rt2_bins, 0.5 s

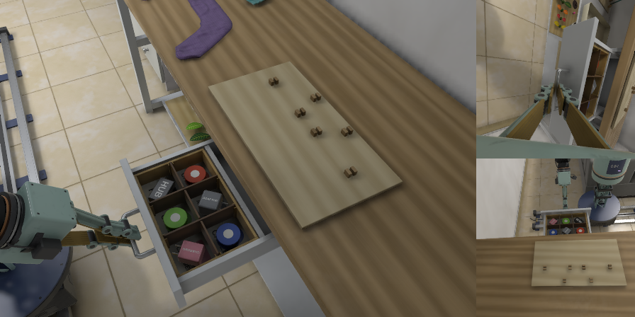R 459 -418 38, 63 0 -78, 78 0 63, 11. Base. Camera 495 -850 755, 30 55 -78, 88 -47 0

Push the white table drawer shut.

0 207 127 128 127 119 129 255 128 128 128
